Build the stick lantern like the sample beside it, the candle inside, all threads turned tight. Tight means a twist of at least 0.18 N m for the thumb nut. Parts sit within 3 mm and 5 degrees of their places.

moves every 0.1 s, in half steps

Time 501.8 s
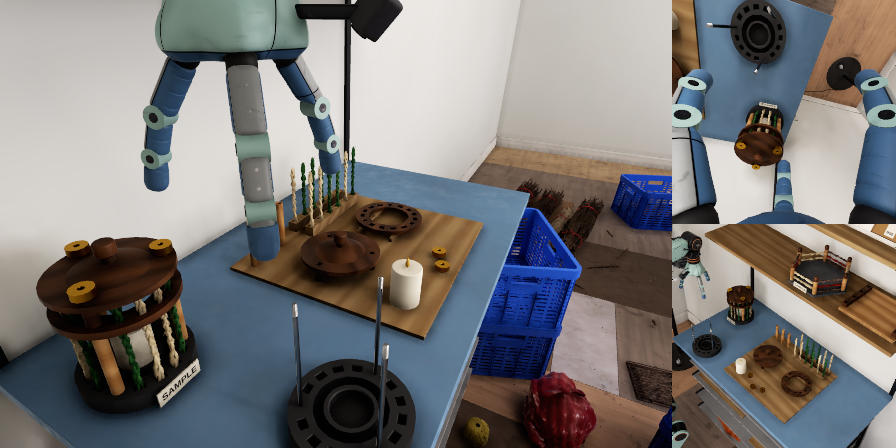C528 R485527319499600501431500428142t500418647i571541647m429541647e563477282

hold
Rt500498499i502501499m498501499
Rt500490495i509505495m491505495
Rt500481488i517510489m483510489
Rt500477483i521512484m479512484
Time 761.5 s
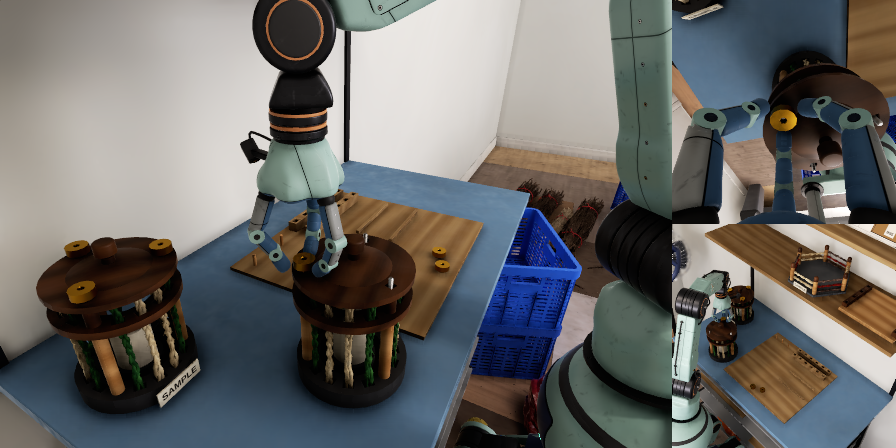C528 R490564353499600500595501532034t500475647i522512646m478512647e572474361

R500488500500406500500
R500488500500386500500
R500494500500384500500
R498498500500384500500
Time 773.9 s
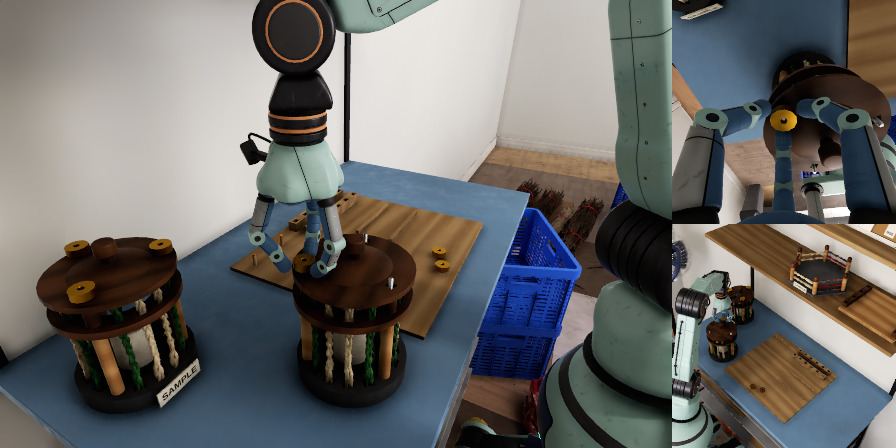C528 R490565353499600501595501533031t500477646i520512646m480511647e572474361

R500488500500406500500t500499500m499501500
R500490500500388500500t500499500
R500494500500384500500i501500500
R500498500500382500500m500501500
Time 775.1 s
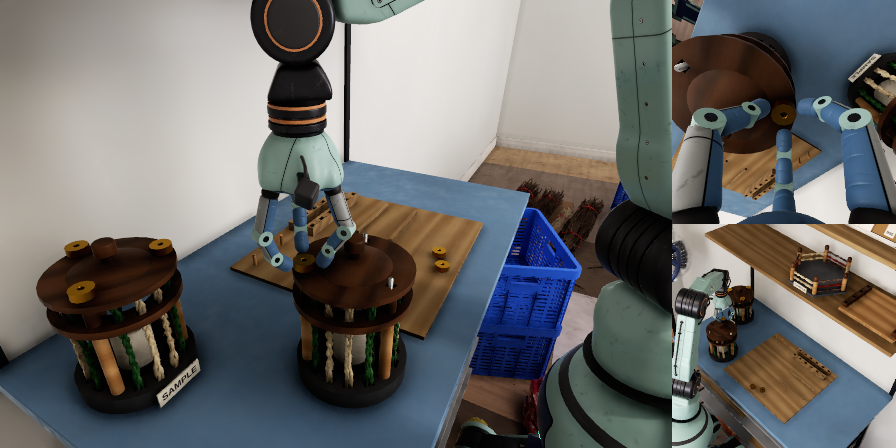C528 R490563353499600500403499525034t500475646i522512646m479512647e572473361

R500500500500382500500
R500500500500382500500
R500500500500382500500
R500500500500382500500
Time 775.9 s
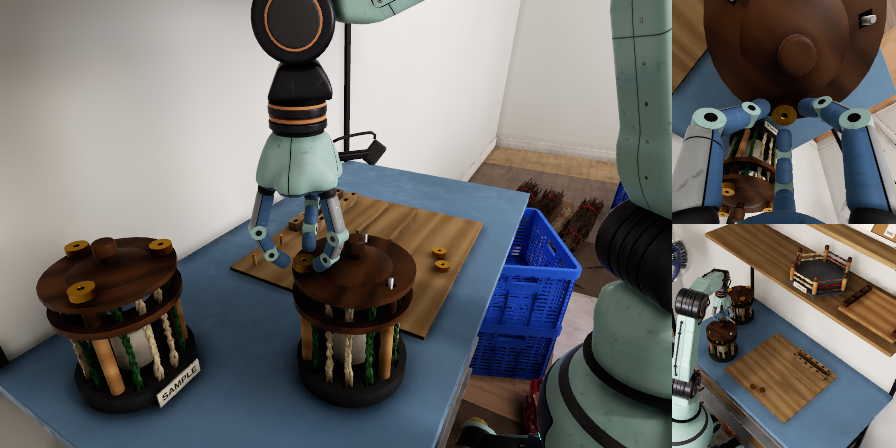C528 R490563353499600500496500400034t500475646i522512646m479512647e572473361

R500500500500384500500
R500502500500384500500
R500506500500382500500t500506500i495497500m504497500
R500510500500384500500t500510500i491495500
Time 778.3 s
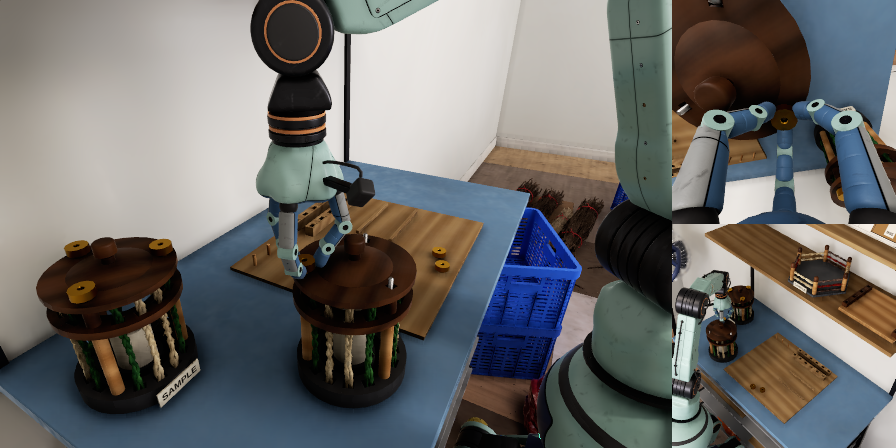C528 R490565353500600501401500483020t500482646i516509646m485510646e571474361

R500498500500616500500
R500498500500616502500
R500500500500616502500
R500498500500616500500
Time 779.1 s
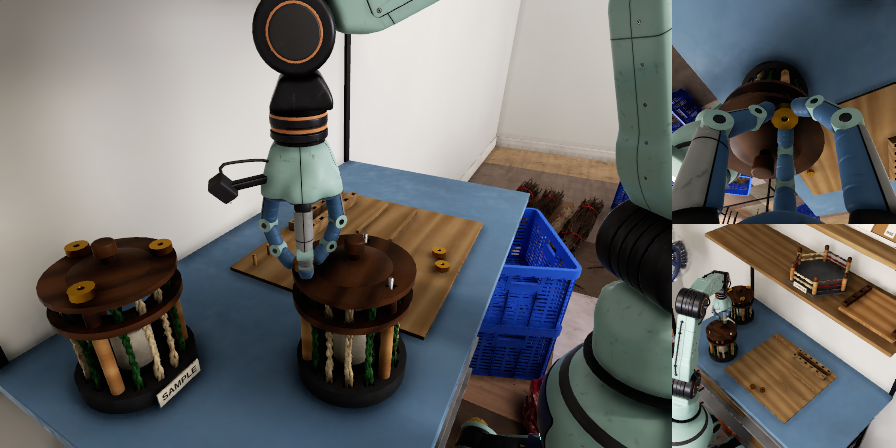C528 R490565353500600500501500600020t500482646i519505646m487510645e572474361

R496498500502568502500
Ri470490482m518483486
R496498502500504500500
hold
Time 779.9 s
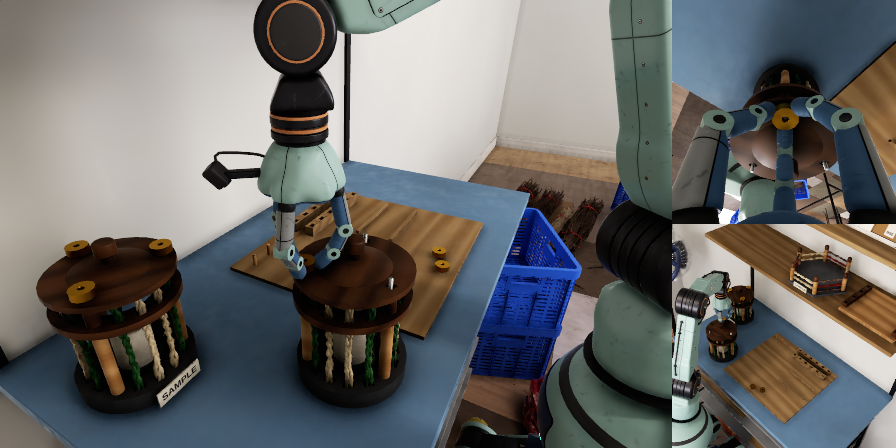C528 R490565353499600500539500592020t500482646i519506646m486509645e572474361

R496498502500536500500
Rt501521489i469492482
R498498504
Rt501521489i468493482m518482486
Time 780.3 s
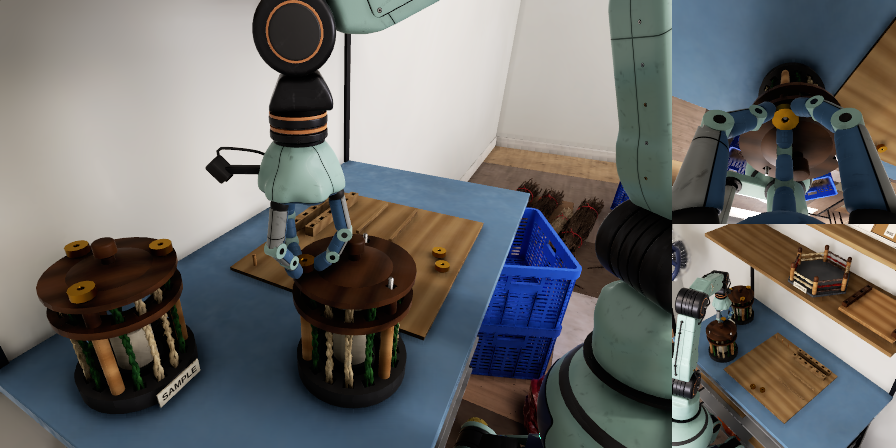C528 R490565353499600500553501585020t500482646i518506646m486509645e572474361

R498498504502506500500t501521489i468493481
R498498504502530500500t501521488
R498498504500548500500t501521489i468494481m518481486
R502498502500536500500t502521488i469496482m520479484
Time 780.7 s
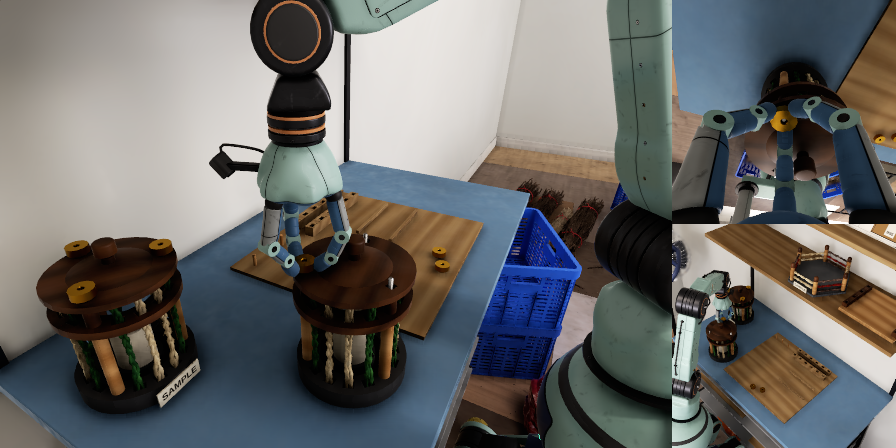C528 R490565353499600500568500573020t500483646i516504645m484511646e571474361

R502498500500514500500t502520489i470498483
Rt502520489m519476484
Rt502520490i469499483
Rt501515493i476496487m517483488
Rt500505498i492499497m505493497
Rt500499500i501501500m499500500
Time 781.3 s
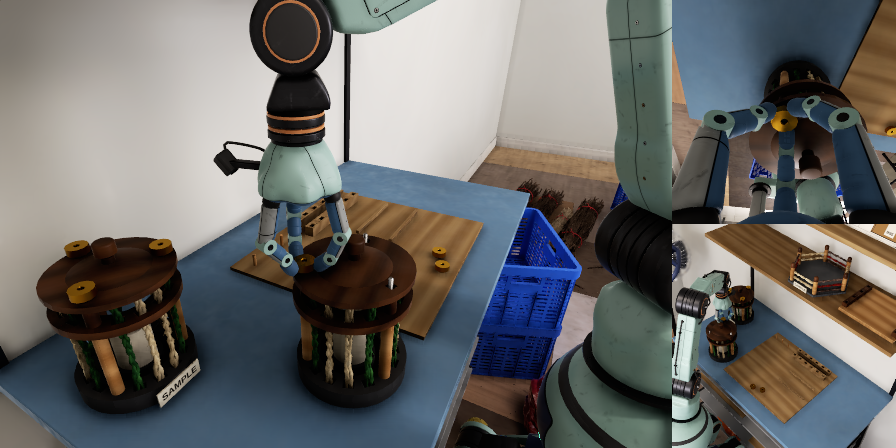C528 R490565353499600500572501569020t500483646i517503646m485512646e571474361

Rt500497500i502502500m497501500
Rt500496500i503504500m495502500
Rt500497499
Rm498501500
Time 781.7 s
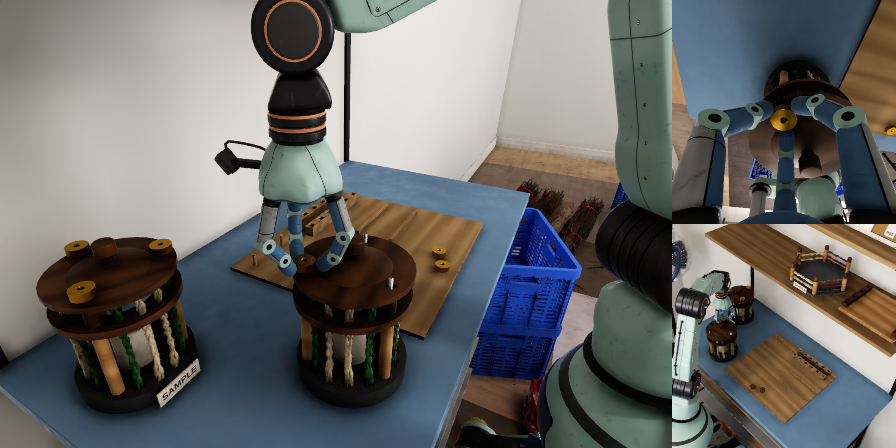C528 R490565353499600500573501569029t500478646i521506646m481514646e572474361

Ri502502500m499500500
R500498500
R500480500
R500460500t500495500i504504500m496501500
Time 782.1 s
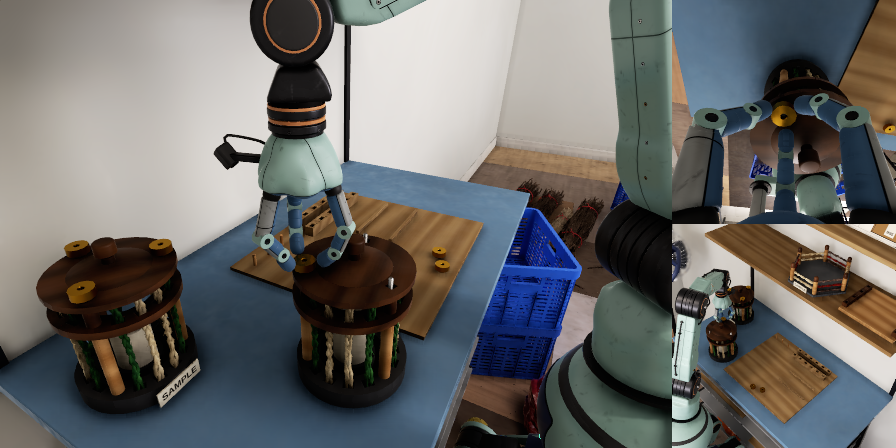C528 R490562353499600500573501569031t500477645i523508646m480514646e572474361

R502448502500498500500t500494501i503505501m495501501
R506448506500492500500i502505501
R516466516500480500500i501504501
R527486527500466500500
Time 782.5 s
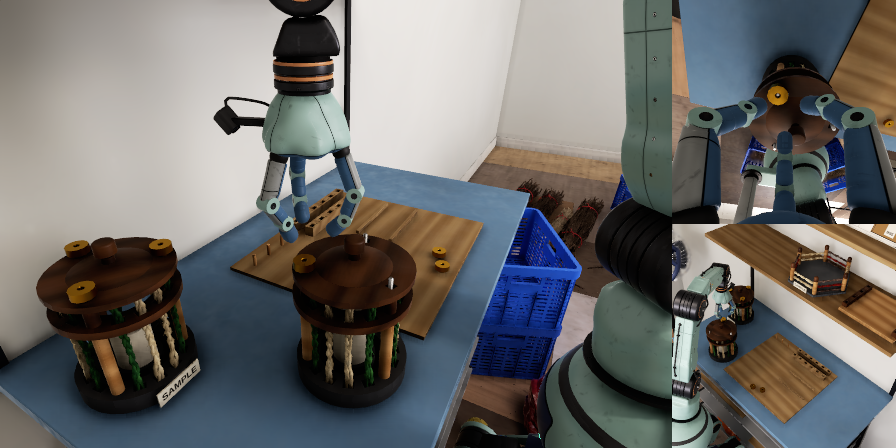C528 R493553355499600500565501576041t500472646i525513647m476515647e577472361

R537496539500452500500t500499500
R546498549500442500500i500501500
R550502553500436500500m499499500
R550506551502436500500
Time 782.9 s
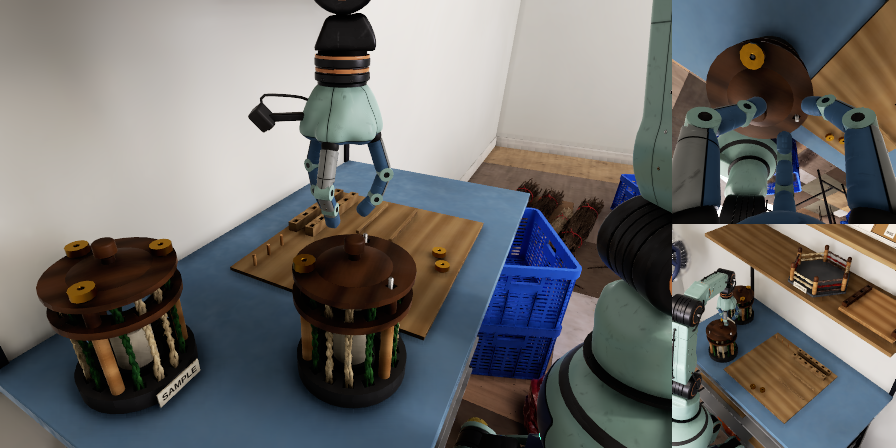C528 R503553366499600500526501597042t500471646i525514647m475514647e586470362

R552512552502434498500m499500500
R552520552502434498500
R550530553500434500500
R550538551500436500500
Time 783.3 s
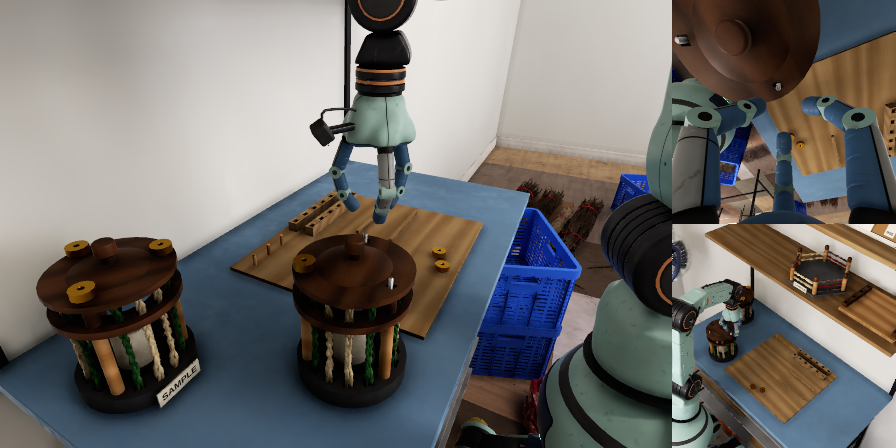C528 R514559377499600500477500597042t500471646i525514647m475515647e595469360

R550546551502436500500
R550552551502436500500
R550554553502436498500
R550556553502434498500
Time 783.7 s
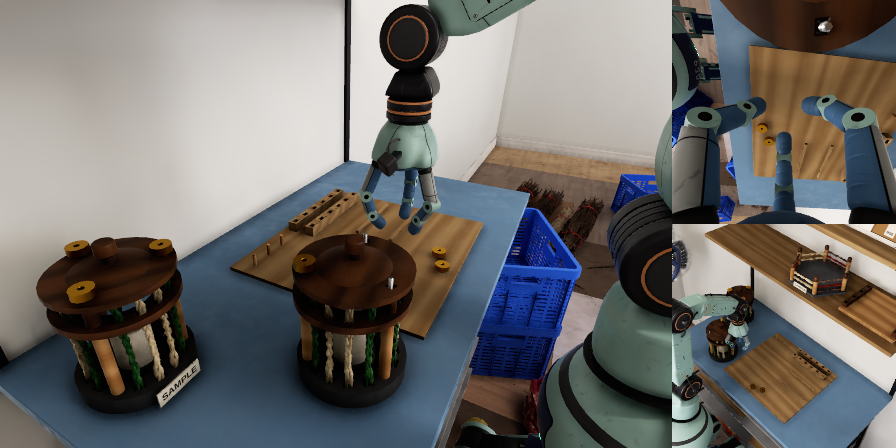C528 R525570389499600500434499575042t500471646i525514647m475515647e597469357

R552558552500434500500
R550556551500436500500
R550556551502434500500
R550556551502434500500
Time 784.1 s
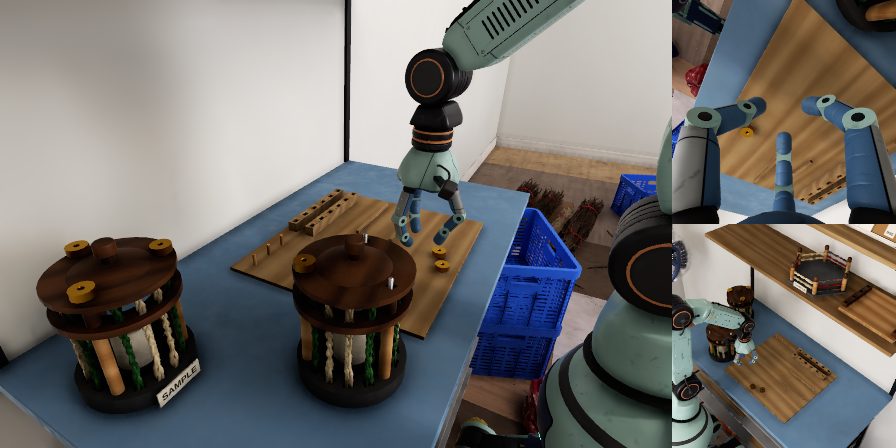C528 R536583400499600500406499534042t500471646i525514647m475515647e593469356

R550556553502434500500
R550556551502436500500
R547552549502440498500
R541548543502446498500
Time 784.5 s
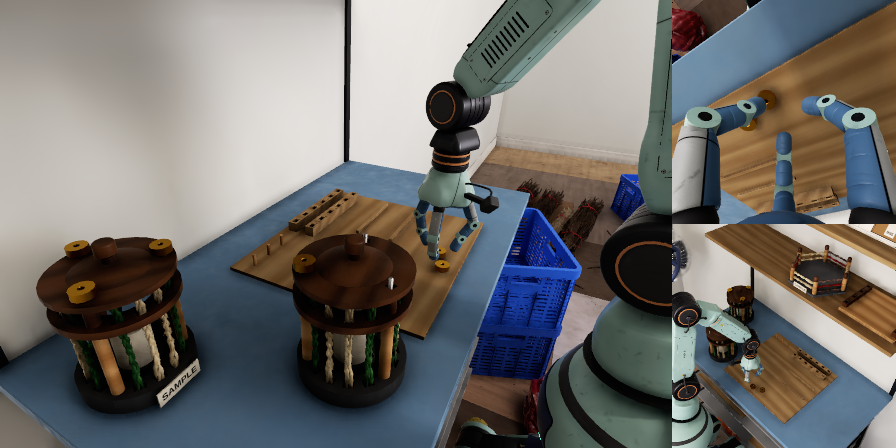C528 R547595411499600500401499488042t500471646i525514647m475515647e585470361

R529538531502460500500
R517526520502476500500
R508514510
hold
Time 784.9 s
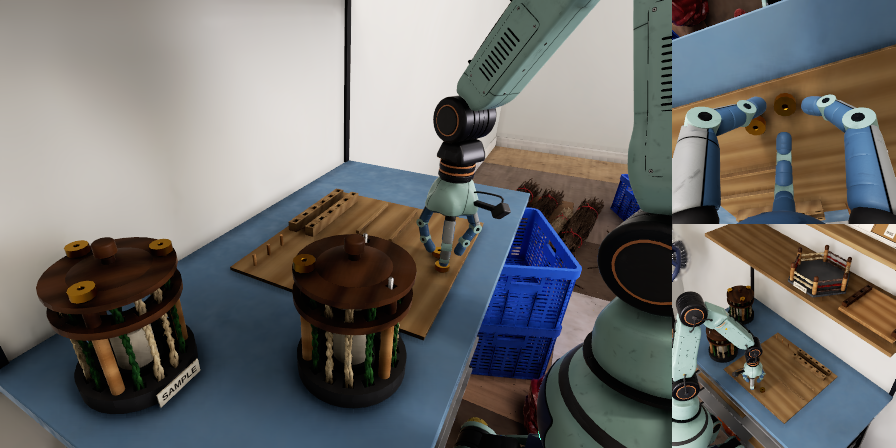C528 R551600414500600501404500473042t500471646i525514647m475515647e582472366

hold
R498500500500498500500
hold
R500500500
R500502498
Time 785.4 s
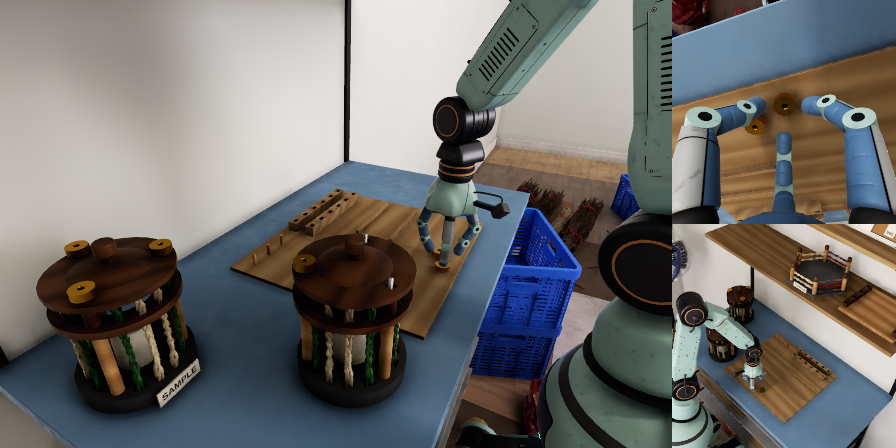C528 R551600414500600501404500472042t500471646i525514647m475515647e581472366

R500514498
R500528498
R500532498
R500528500
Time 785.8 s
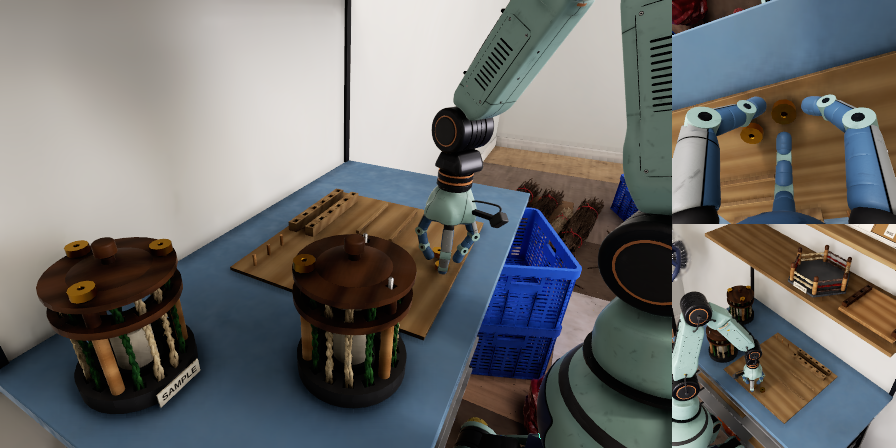C528 R551605414500600501404500472042t500471646i525514647m475515647e579473369

R500516500
hold
hold
R500500500t500505501i494497500m506497500
Rt500511501i489493500m511494500
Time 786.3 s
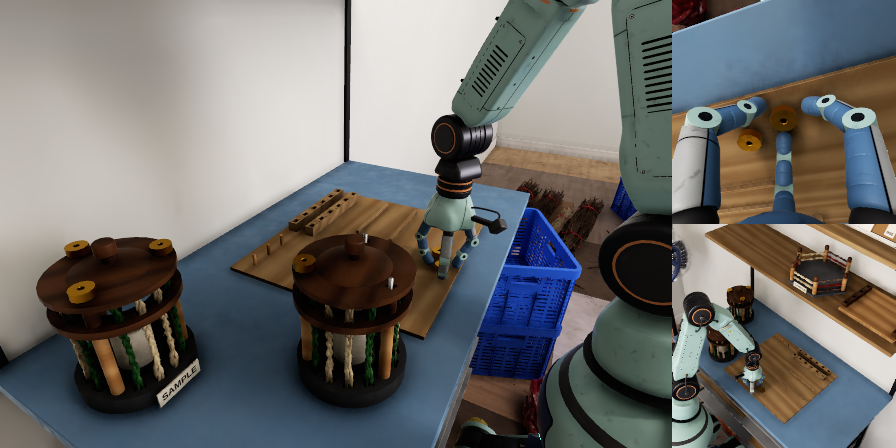C528 R551607414500600501404500472040t500472647i524514647m476514647e578473371

Rt500512500i489494500m511494500
Rt500505498i494497498m506496498
Rt500510495i487492493m513492493
Rt500517491i478487486m522487486
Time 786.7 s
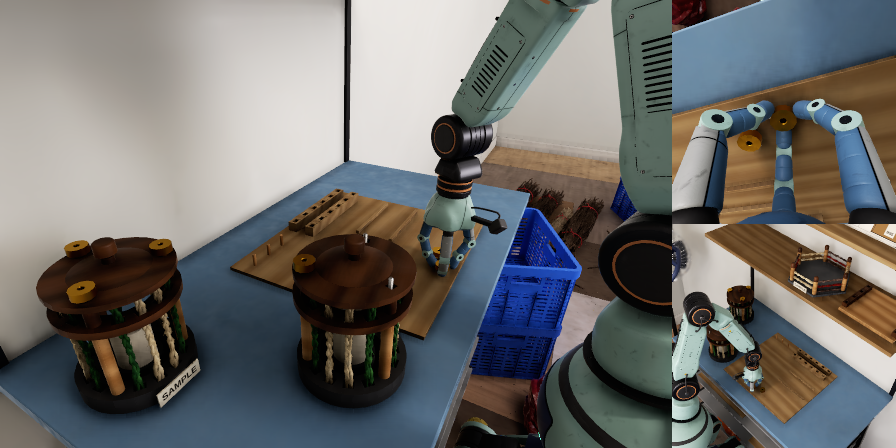C528 R551607414500600501404500472023t500480646i516509647m483510647e578473371

Rt500521489i475485483m526485483
hold
hold
R500480498
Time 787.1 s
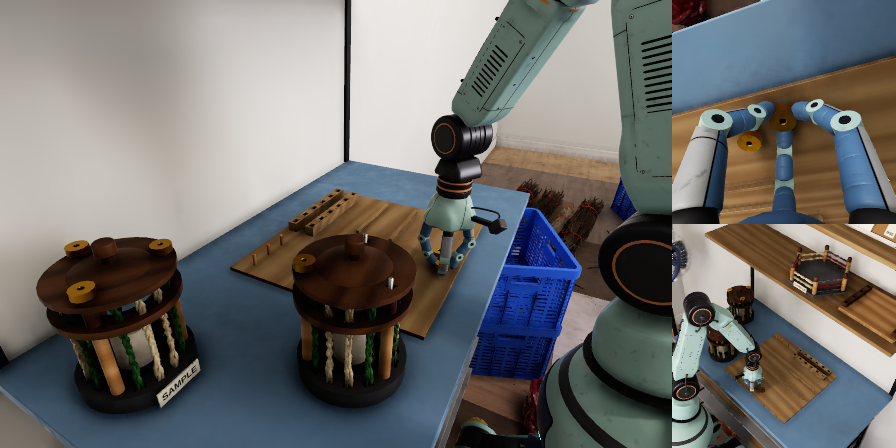C528 R551607414500600501404500472020t500481646i515509646m485510646e578473371

R498458494500494500500m523485483
R491446482500478500500
R485446468500462500500
R479448457500448500500
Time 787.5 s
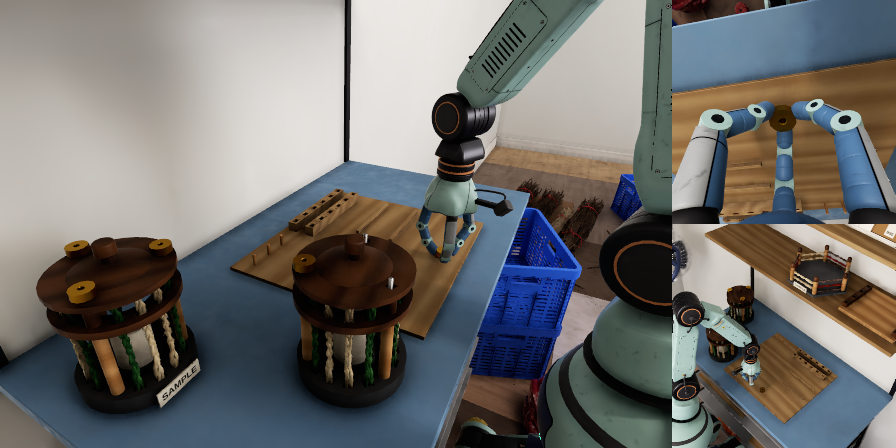C528 R549596410499600501409500458020t500481646i515508646m485509646e585471362

R474452451500440500500
R474454449500438500500m522485485
R474454447500436500500
R472454447498436500500
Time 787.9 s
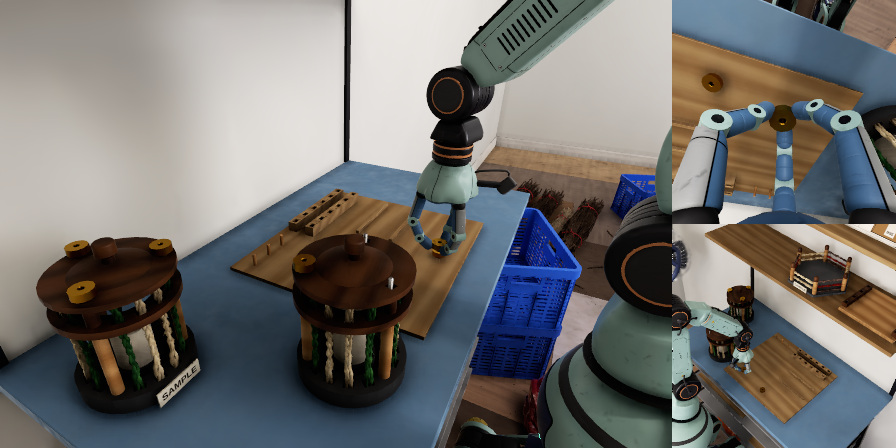C528 R543586399499600502438501421020t500481646i515508646m485509646e595469353

R472454449498436500500
R474454449498436500500
R474456447498438500500
R474454447498438500500
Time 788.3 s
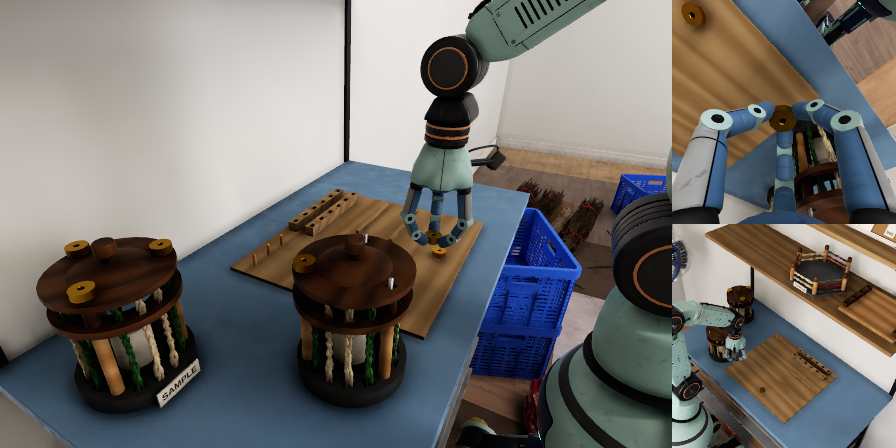C528 R537576387499600501483501402020t500481646i515508646m485509646e604469352

R474454449500438500500
R474456449500436500500
R474458447498436500500
R474462449498438500500
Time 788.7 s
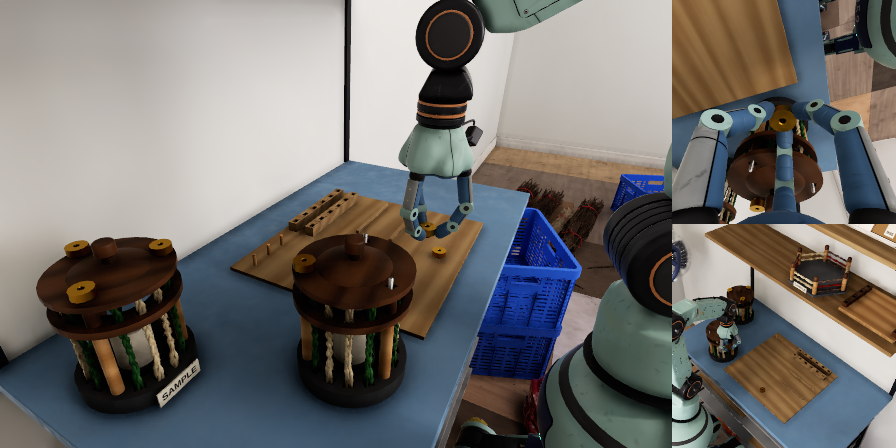C528 R531566376499600501531501405020t500481646i515508646m485509646e609469355

R472466447498438500500t500521489m521484485
R472474449498438500500
R474482449498438500500
R474488449498438500500
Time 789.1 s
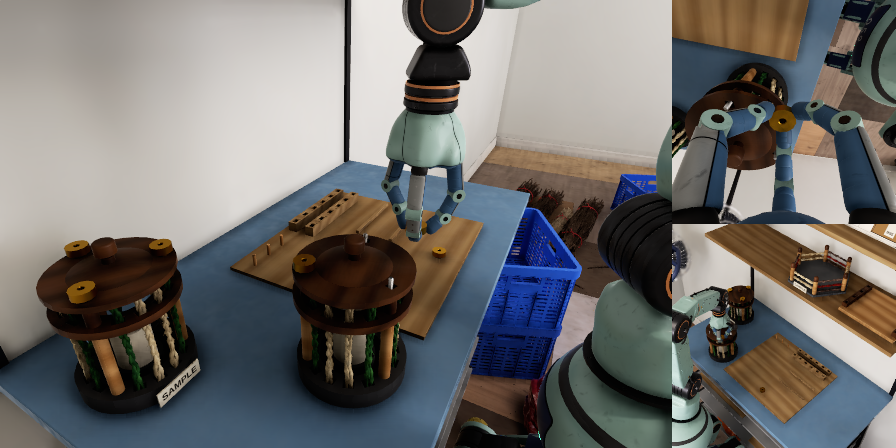C528 R525560364499600501571501430020t500481646i515509646m485509646e608469361

R474494447498436500500
R474500447500436500500
R474502449500438500500
R476504451498442500500
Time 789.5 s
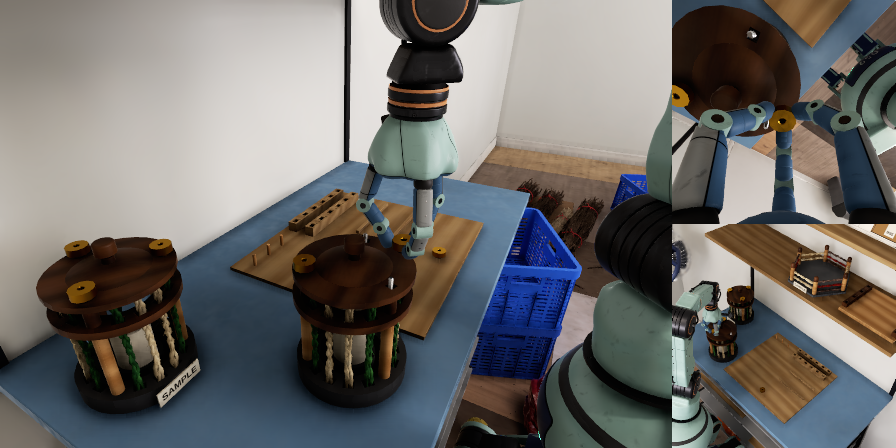C528 R520559353500600501596501471020t500481646i515509646m485509646e601470364

R479504457498448500500
R483506467498460500500i477484484
R489506480498476500500
R496502492498488502500
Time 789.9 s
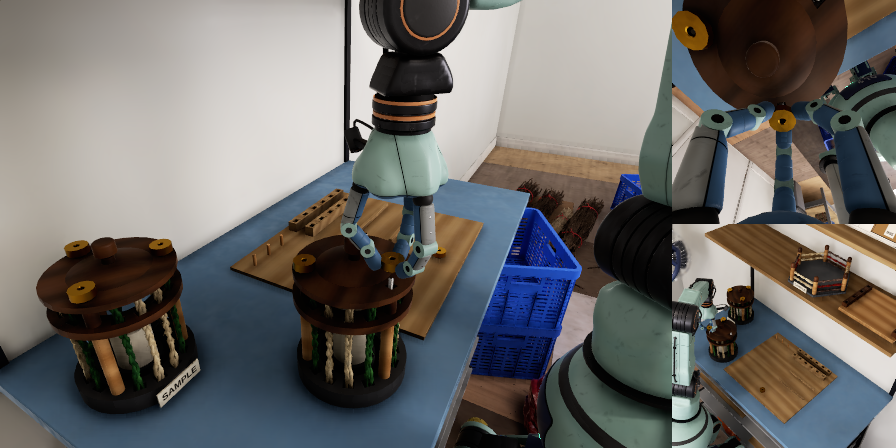C528 R516560345500600500600500501020t500481646i515508646m485509646e596470365

hold
hold
R500500500
R500502500
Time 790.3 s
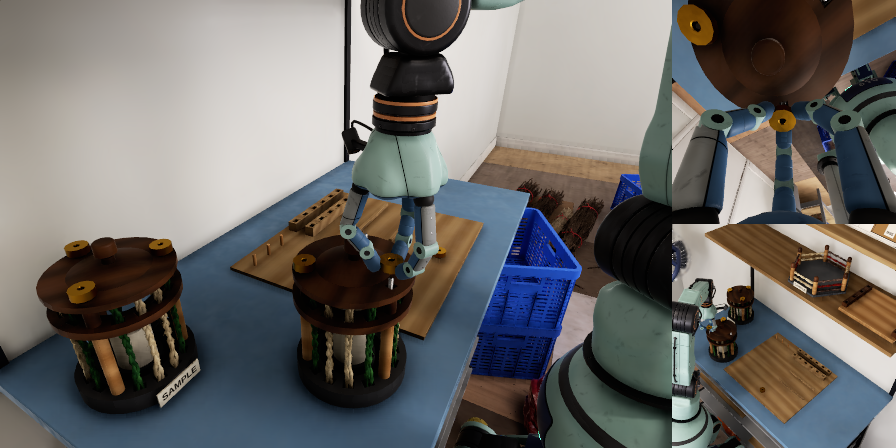C528 R516560345499600500600501503020t500481646i515508646m485509646e596470365

R502508500500502500500
R502512500
R500512500
R500512500
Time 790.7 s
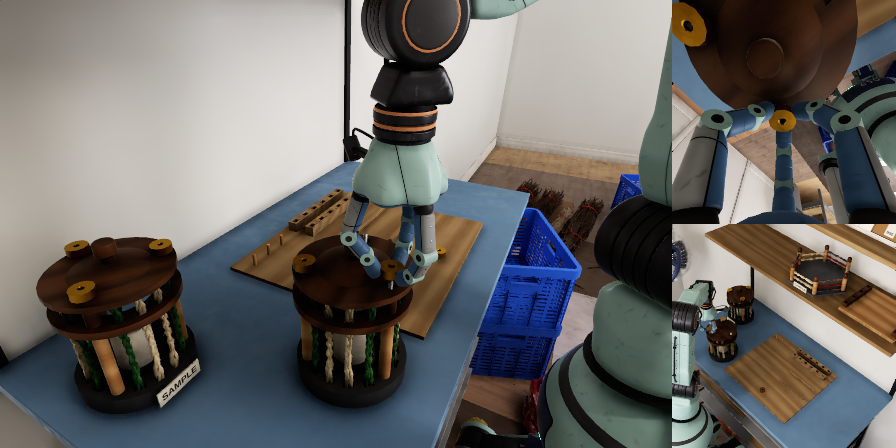C528 R516563345499600500600501502020t500481646i515508646m485509646e595470364

R500510500
R500508500
R500508500
R500506500
